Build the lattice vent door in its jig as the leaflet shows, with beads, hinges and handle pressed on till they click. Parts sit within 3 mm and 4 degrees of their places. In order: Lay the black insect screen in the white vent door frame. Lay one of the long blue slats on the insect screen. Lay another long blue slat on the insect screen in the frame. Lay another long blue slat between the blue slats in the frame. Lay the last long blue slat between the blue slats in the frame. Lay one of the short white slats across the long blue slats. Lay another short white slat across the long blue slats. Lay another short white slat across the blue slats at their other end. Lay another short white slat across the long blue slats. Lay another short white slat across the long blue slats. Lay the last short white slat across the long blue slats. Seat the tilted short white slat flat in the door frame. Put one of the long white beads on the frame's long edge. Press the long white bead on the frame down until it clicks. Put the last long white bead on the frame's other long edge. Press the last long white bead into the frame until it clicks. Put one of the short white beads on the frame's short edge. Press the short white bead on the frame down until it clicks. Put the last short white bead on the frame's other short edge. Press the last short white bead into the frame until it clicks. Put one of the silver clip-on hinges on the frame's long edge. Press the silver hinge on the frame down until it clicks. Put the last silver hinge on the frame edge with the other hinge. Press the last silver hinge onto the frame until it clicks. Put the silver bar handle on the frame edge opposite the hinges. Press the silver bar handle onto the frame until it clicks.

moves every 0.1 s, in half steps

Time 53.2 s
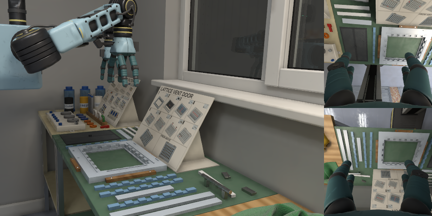C510 R472519492500600500451500587112t519434631i519566631m481566631r481434631e424497443 L448525583500600500549500413112t519566631i519434631m481434631r481566631e397481639

R497498500 L497498500
hold
R497500503
R498504509
R498508514503498500500
R500512518504496501500e511508506 L496500502e501502498
R502514523504496501500e515512510
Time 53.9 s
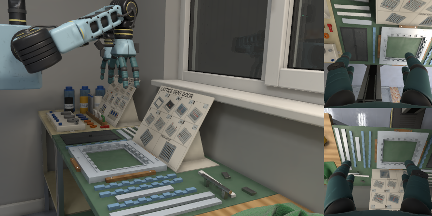C510 R472520494500600501450499587112t519434631i519566631m481566631r481434631e425497443 L448525583500600500549500413112t519566631i519434631m481434631r481566631e397481639

R503516528504496501500e516512508
R502518533504494501500e516506508
R502522535504492501500e519508511 Le501504498
R502522538503492500500e519506511
R502522541503492500500e523506514 Le501500498
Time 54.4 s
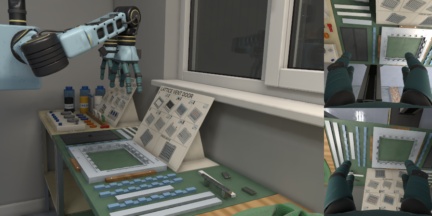C510 R473525501498600504446496584112t519434631i519566631m481566631r481434631e429499445 L448525583500600500549500413112t519566631i519434631m481434631r481566631e397481639

R501522543503492500500e521502512
R501522543501492498500e524500515 Le500500500
R501524540e523496514 Le500500500
R501522537498494499500e521494512 Le501502498
R500522531e518488513
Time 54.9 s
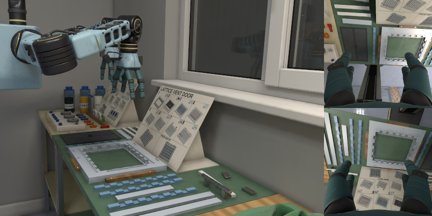C510 R474531511498600504441496581112t519434631i519566631m481566631r481434631e434498448 L448525583500600500549500413112t519566631i519434631m481434631r481566631e397481639

R500522526497496497500e515486510
R500524518e511488506
R500524513495500496500e507490504 Le500506497
R501524506495502496500e502490501
R500522500495504496500e497488497
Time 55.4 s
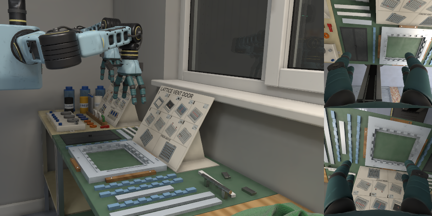C510 R475536515500600500440500580112t519434631i519566631m481566631r481434631e436495450 L448525583500600500549500413112t519566631i519434631m481434631r481566631e397481639

R498524496497504497500
R498524493498506499500
R499524489498508499500e492490494 Le503500500
R497524487498508499500e492494494
R497522487500508500500e492496494
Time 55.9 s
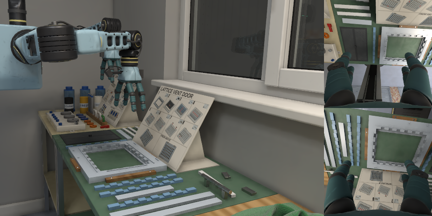C510 R475542513501600498444502583112t519434631i519566631m481566631r481434631e434492449 L448525583500600500549500413112t519566631i519434631m481434631r481566631e397481639

R496520489500508500500e492494494
R496518489500508500500e492506494 Le503500500
R495518491503506500500e492512494 Le503500500
R495516493503504500500
R494514495502504501500
